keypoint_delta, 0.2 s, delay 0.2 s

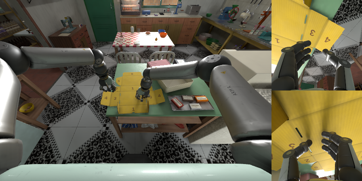R 56 639 484, -7 97 22, -99 -10 13, 25, tips 0 -22 143, 23 22 145, 0 21 146, -23 21 146. L -214 542 484, -2 99 14, -94 3 -35, 32, tips 0 25 145, 23 -25 146, 0 -24 147, -23 -25 146. Base. Head 0 49. Camera 661, 0 75 66, 100 0 0

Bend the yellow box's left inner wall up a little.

R519471517498499505490494508t500497502i500502502m500502501r500502501 L491528517512500527518488533t500500500i500500500m500500500r500500500 B500500500 E500500
